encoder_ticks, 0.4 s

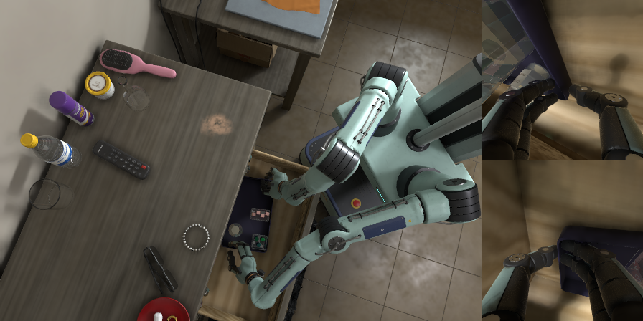R joints -36 73 -23 111 -77 26 36, 522 -141 37, 17 -38 -91, 62 76 -20, 0, tips 0 -15 176, 15 6 176, -15 6 177. L joints -12 102 -75 43 -39 -94 35, 790 60 49, 13 -69 -72, 70 58 -42, 21, tips 0 23 177, 15 -22 178, -15 -20 178. Torso joints 241. Camera 713 -2 1637, -8 -17 -98, -89 45 0
1643,2877,1787,3310,1177,2341,2453,0,0,-15,176,15,6,176,-15,6,177,1913,3213,1193,2539,1599,983,2450,21,0,23,177,15,-22,178,-15,-20,178,241

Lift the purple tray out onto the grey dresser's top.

1641,2881,1789,3305,1183,2352,2451,0,0,14,159,15,-8,171,-15,-13,166,1924,3231,1192,2512,1599,1006,2447,7,0,15,177,15,-16,178,-15,-10,178,241
